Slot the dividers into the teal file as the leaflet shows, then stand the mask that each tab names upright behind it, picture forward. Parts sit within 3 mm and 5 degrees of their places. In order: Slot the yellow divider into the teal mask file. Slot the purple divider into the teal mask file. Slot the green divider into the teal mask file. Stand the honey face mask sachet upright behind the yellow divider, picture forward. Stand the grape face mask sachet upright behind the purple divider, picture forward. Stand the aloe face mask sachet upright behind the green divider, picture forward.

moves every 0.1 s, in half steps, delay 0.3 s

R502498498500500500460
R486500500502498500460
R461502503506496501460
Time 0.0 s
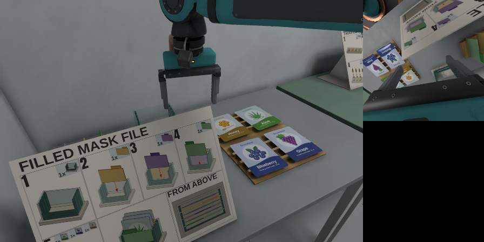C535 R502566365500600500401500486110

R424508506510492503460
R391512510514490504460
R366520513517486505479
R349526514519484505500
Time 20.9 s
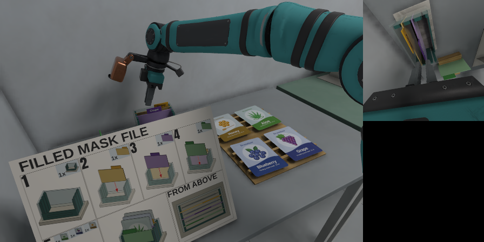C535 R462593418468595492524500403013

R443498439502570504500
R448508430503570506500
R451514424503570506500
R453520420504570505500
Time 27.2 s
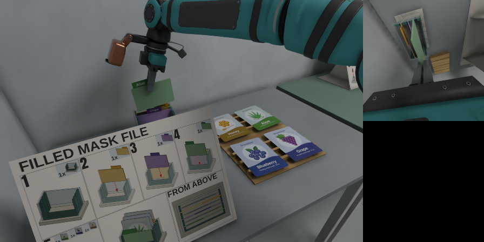C535 R468579413473596489534499406003

R494522493
R496520494499500502500
R499520497498500506500
R504522500497500509500
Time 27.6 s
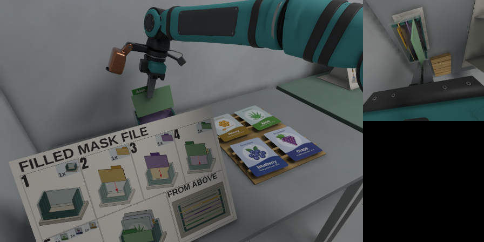C535 R467585412472596490534500406003

R508524501496500511500
R510532502495500513500
R510540502498500512500
R508554501498500510500
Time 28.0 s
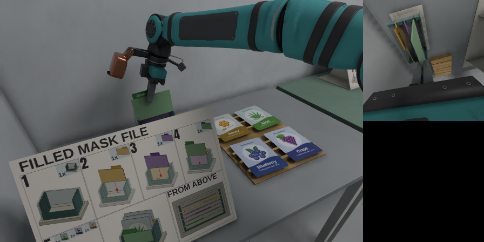C535 R466589412469595489534500406003

R506566500
R504574500499500502500
R503572499
R503556499
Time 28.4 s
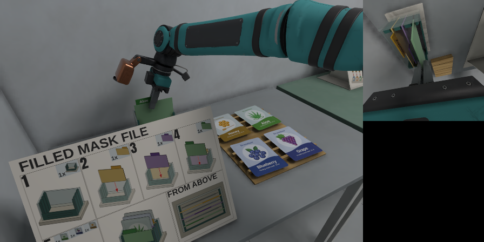C535 R467597412464592487534500406003

R503538499
R503518499
hold
hold
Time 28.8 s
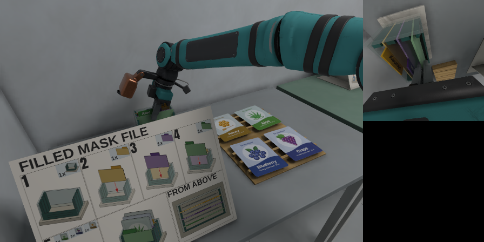C535 R467607412463592487534500406003

hold
R501496496500500500510
hold
hold
R503496497
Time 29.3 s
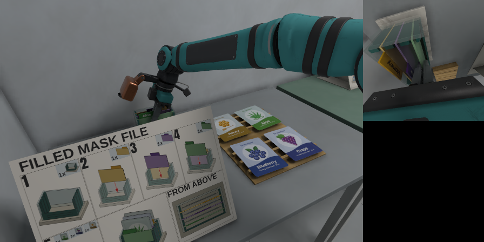C535 R468610412463592487534500406003

hold
hold
hold
hold
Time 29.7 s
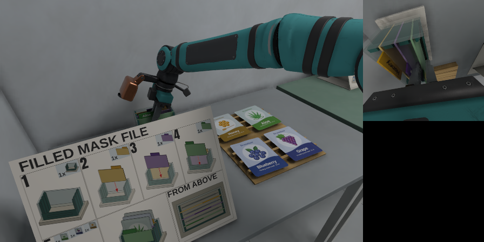C535 R467610412463592487534500406013

hold
hold
R503472499
R504446500
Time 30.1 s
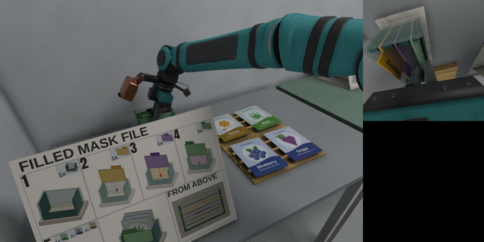C535 R468610412463592487534500406013

R515412501503500499500
R531396507503500497500
R571416522510498491500
R610454537514498486540
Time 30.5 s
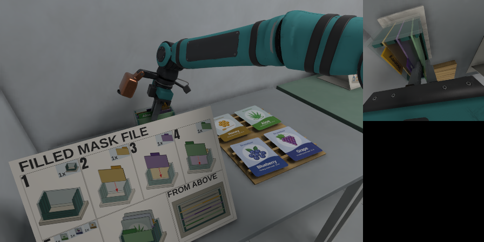C535 R468605412463592487534500406013

R639498546520498482540
R650524549520498480531
R651544548521496480500
R651554548521496480500
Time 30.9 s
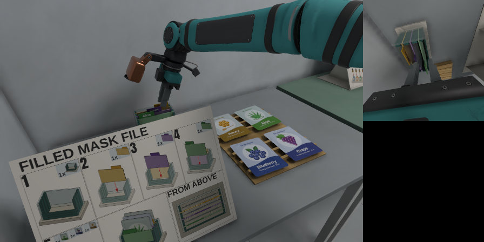C535 R480594416468594492535503406036

R649562548522496478500
R646564549522498479500
R637564544519498480500
R626560541517498481500
